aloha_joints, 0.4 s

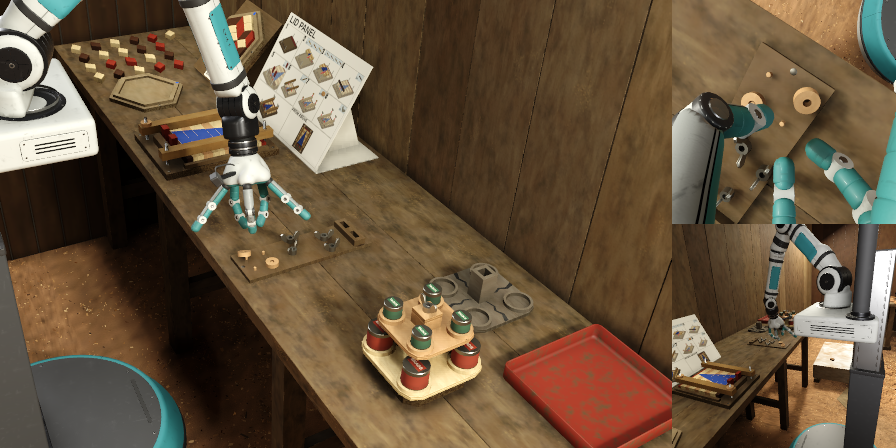R joints 18 37 125 -58 23 -32, 437 -210 885, -3 -34 -94, 36 87 -33, 37, tips 0 -26 146, 113 -37 129, 16 21 147, -15 21 147, -113 -36 129. Torso joints 772. Base. Camera -96 -1494 1827, 41 72 -56, 88 -47 5
[0.314, 0.652, 2.185, -1.011, 0.405, -0.553, 0.23, 0.000, -0.026, 0.146, 0.113, -0.037, 0.129, 0.016, 0.021, 0.147, -0.015, 0.021, 0.147, -0.113, -0.036, 0.129, 0.772, 0.000, 0.000, 0.000]

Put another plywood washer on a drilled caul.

[0.331, 0.756, 2.151, -1.043, 0.397, -0.483, 0.23, 0.000, -0.026, 0.146, 0.113, -0.036, 0.129, 0.016, 0.021, 0.147, -0.015, 0.022, 0.147, -0.112, -0.036, 0.130, 0.772, 0.000, 0.000, 0.000]
